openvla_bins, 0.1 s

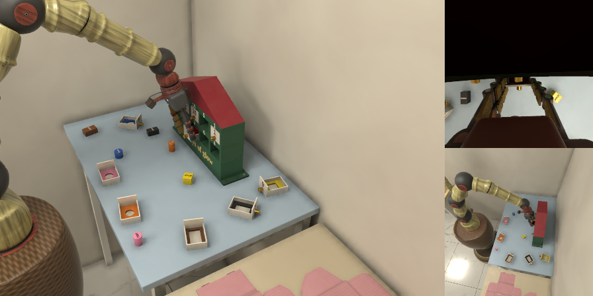R -120 -59 1394, 21 71 67, 50 51 -70, 55. Base. Camera 881, 1 -81 -59

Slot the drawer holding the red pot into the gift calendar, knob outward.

128 128 128 128 128 128 136 128 128 128
